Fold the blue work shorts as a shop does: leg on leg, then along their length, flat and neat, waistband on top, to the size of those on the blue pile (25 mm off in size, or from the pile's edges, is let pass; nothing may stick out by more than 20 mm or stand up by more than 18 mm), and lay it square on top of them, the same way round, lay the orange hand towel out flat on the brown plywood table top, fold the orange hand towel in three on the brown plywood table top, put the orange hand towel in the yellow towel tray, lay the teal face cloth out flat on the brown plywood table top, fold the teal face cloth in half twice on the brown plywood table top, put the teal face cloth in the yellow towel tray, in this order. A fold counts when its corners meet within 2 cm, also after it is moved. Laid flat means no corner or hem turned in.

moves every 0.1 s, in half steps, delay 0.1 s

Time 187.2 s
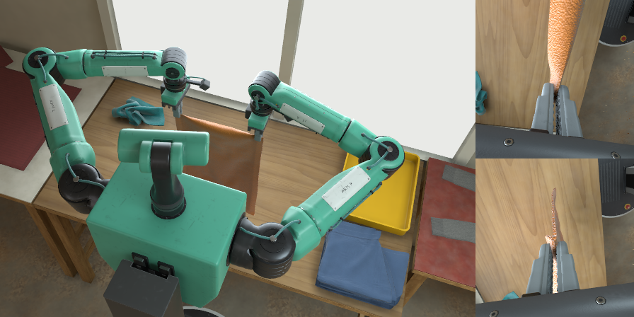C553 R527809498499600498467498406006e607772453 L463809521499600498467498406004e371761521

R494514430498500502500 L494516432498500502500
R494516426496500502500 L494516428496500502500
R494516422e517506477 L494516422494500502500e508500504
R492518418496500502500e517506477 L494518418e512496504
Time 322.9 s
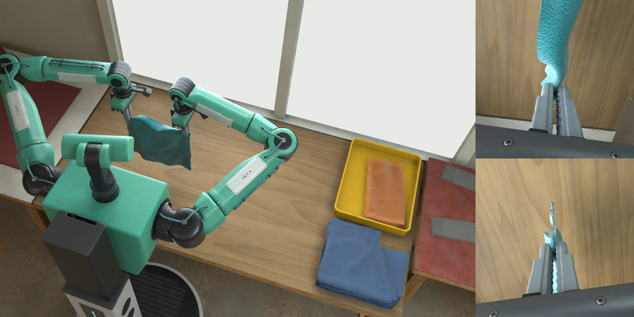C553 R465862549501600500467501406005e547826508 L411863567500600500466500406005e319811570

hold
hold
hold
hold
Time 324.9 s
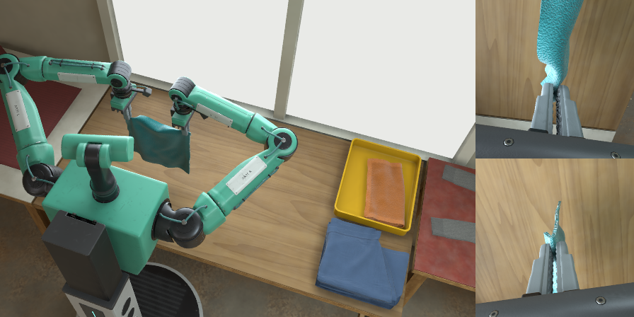C553 R465862549501600500467501406005e547826508 L411863567500600500466500406005e319811570

hold
hold
hold
hold
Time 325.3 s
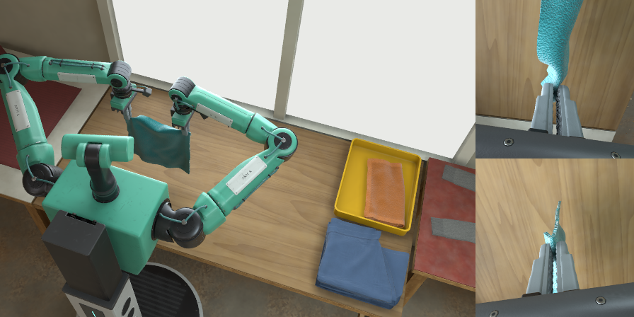C553 R465862549501600500467501406005e547826508 L411863567500600500466500406005e319811570

hold
hold
hold
hold
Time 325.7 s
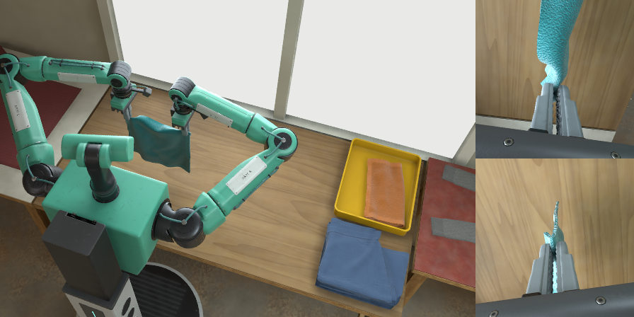C553 R465862549501600500467501406005e547826508 L411863567500600500466500406005e319811570

hold
hold
hold
hold
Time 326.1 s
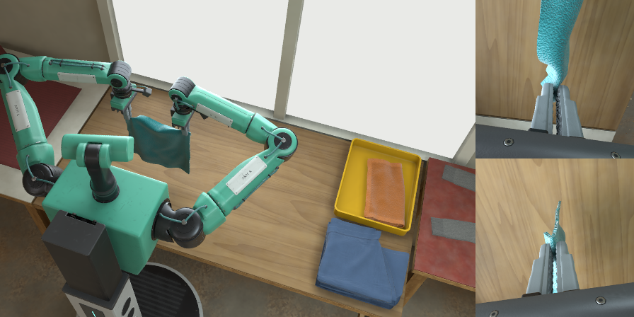C553 R465862549501600500467501406005e547826508 L411863567500600500466500406005e319811570

hold
R500500492 L498498492
R499500482 L498500484
R499502468500500502500 L495502472502498500500
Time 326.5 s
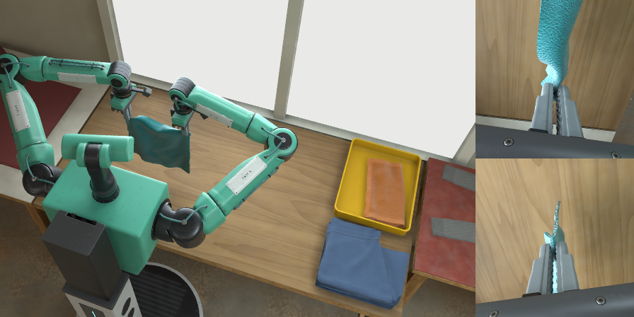C553 R465863548501600500467501406005e547826507 L411863566500600500467500406005e319811570

R501506456 L495506460
R502514446 L495512448e500492496
R500522438498500502500 L494520442
R498532434496502502500 L494532438496500502500
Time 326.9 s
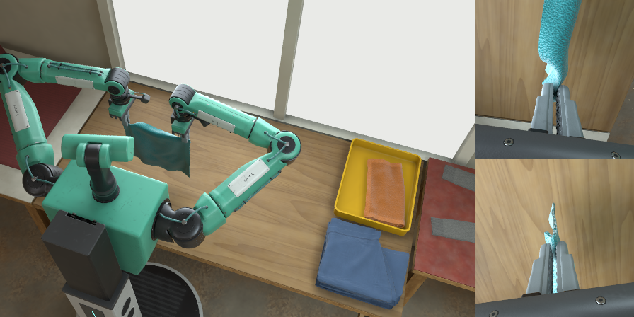C553 R466865539500600500467500406005e551828503 L410865557500600501467501405005e319809569

R498542440492500502500 L496542440492500502500
R505550462490500502500 L503550462490500502500
R510554488490500504500 L510554488490500502500
R517554518492500504500e512534492 L517554518492500502500e523526519
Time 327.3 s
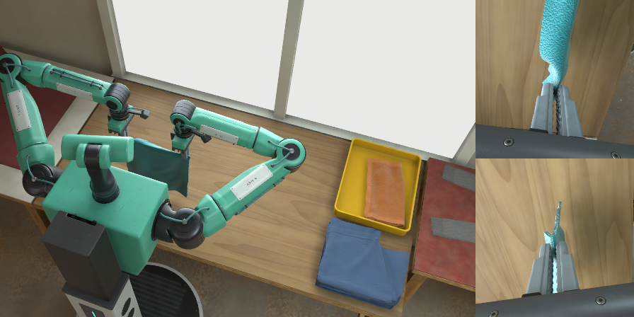C553 R466875529498600495467495406005e554835501 L410875548498600496467495406005e322813572

R521552537494500502500 L521552537494500502500
R521550543496500500500 L519548545496500502500
R519550545498500500500 L517548546
R517548546498500500500 L517546546498500500500
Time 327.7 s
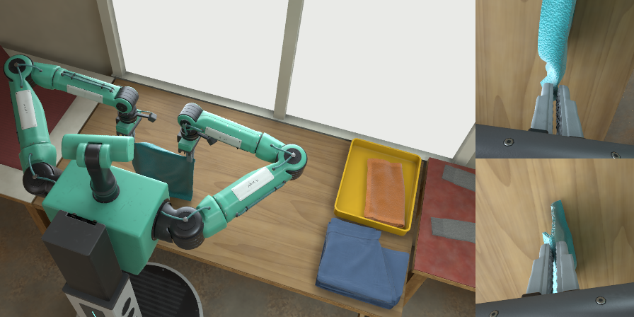C553 R471886537497599490467490406005e555842501 L415886556496600491467491406005e326820576

R517546546498500502500 L517546546498500500500
R517544548498500502500 L517546548498500500500
R517546550498500500500 L517546550498500500500e520524511
R517544550498500500500 L517544550498500502500
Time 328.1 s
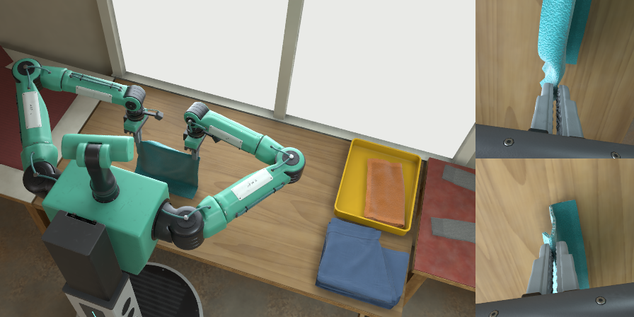C553 R474896548495599488467488406005e554848503 L418896566496599489467488406005e330826579

R519546547 L517544548498500502500
R519544545500500500500 L517544546
R517546546500500500500 L517546548
R515546548 L515546548
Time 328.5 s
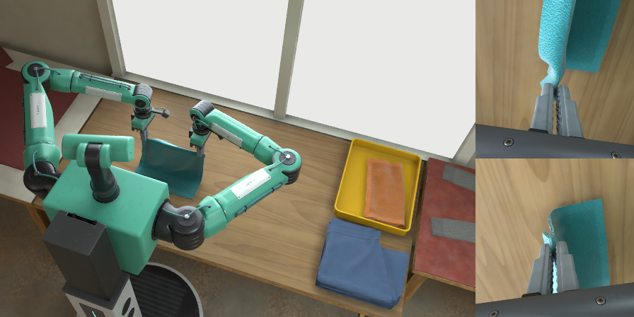C553 R478906558495599487467486407005e552853506 L422906577495599487467486406005e335832582

R517548548500500500500 L515546548
R517546548 L517546548e528528509
R519546547 L519548547e532530509
R519546547 L517546548e528528507
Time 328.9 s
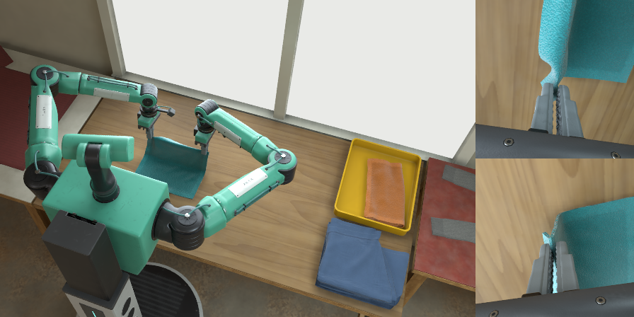C553 R482917569495599486467485407005e549858509 L426917588495599487467486406005e341838584

R517546548 L517546548e532530507
R517544550504500498500 L517542550502500498500e534532507
R519542549506500498500 L517542550504500498500e532530505
R519542551508500498500 L519542551508500498500e530530503
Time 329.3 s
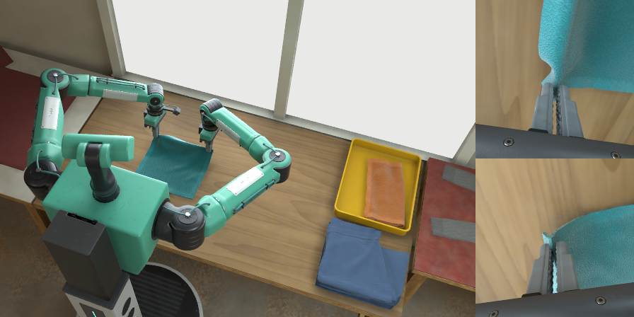C553 R485927580495599487467487407005e544862513 L430926599495599488467487406005e347844585

R519540551510500498500 L519540551510500496500e530530503
R517532546510500496500 L517532546510500496500e530524503
R513526534 L513524536e524520501
R509516522506500498500 L509516524506500498500e518514501
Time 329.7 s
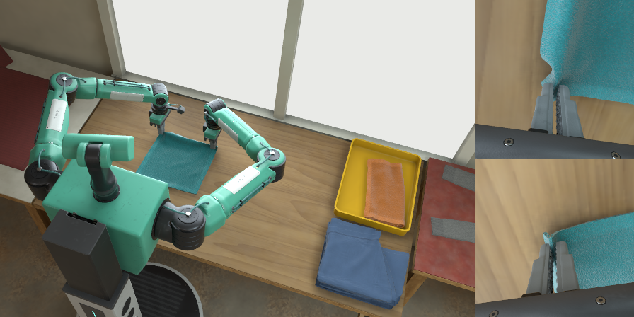C553 R489935591497600493467492406005e540866517 L434935609497600493467493406005e352849585

R506508514 L504510514
R502500506
hold
hold
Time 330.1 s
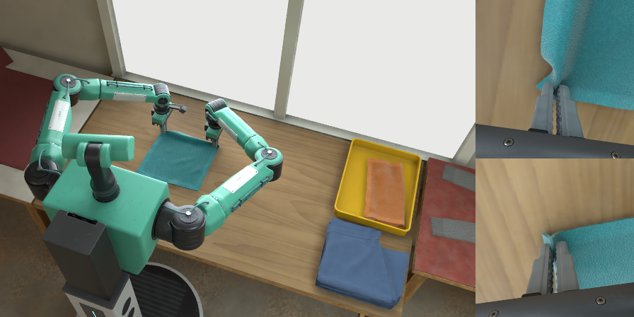C553 R490937594498600495467494406005e540866517 L435937612498600495467495406005e353850585

hold
hold
R500498500502500498500 L500498500502500500500
R500498502502500498512 L500498504502500500512
R502500504502500498500 L500498506502500498500
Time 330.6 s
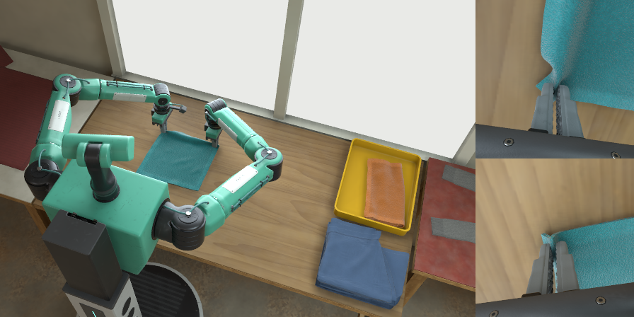C553 R490937594498600496467495406017e539866517 L435937613498600496467496406017e353850585

R504500508504500498521 L502500510504500498522
R504498512506500498500 L504500514506500498500
R504494516508500498500 L506494516508500498500
R507480518 L506480516
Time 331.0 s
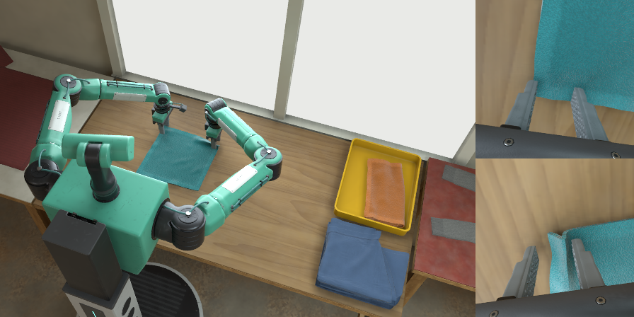C553 R491937597500600499467499406038e539866518 L435937616500600500467500406039e353850585

R506464516 L504464516
R508456512 L502456516
R510458508500500500503 L498456514
R514458506 L492458512e502482500
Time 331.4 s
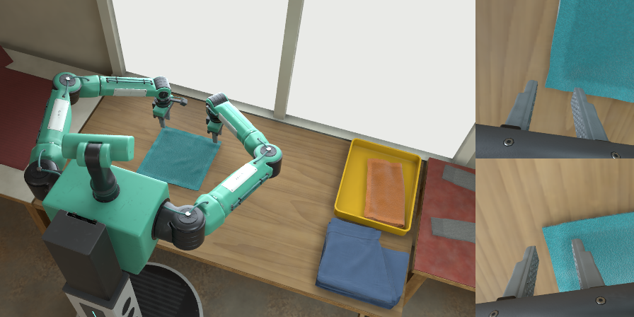C553 R493929600500600500467500406041e539862518 L436929619500600500467500406039e353847585

R518458503 L486458514e492482498
R524460499 L480458515e488482498
R526460495 L476462513e486484498
R524466493 L476466511
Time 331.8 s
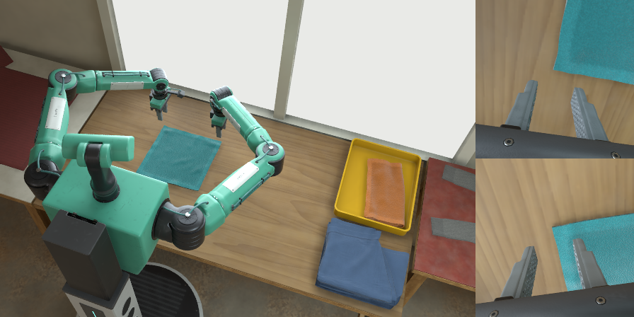C553 R498921600500600500467500406041e541858517 L432920623500600501467501406039e350842585

R520474493 L480474507
R514480494 L486480504
R508486496 L490488502
hold
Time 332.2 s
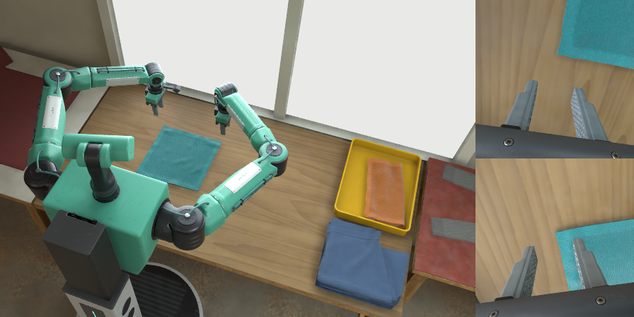C553 R501917599500600500467500406041e543856515 L429917624500600501467500406039e347840585

hold
L500498498
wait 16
R498498498500502500500 L498498494500498500500
R496498498500506500500 L498498488500494500500
